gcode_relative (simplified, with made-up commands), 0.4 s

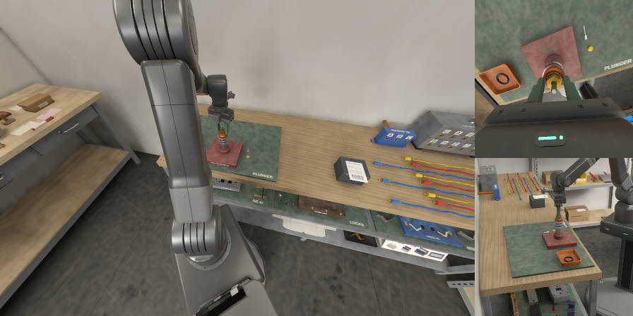R 471 -249 189, 0 0 -100, -82 -57 0, 38. Base. Camera -101 -36 708, 56 -29 -77, -46 -89 0

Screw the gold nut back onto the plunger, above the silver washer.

G91 G1 X-0.5 Y-0.3 Z0.2 A0.0 B0.1 C-0.3 S13.1
